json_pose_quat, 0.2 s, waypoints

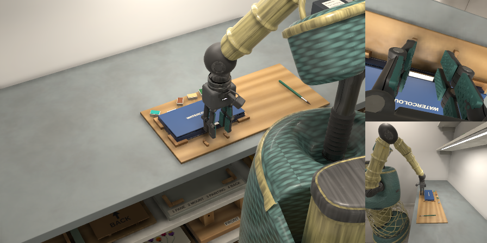R 500 94 811, 0 0 -100, -27 96 0, 40. Camera -638 466 1827, 75 -18 -64, -23 -97 -1
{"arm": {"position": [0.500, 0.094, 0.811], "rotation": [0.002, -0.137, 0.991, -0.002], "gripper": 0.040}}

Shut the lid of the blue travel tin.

{"arm": {"position": [0.500, 0.094, 0.809], "rotation": [0.004, -0.136, 0.991, -0.003], "gripper": 0.037}}
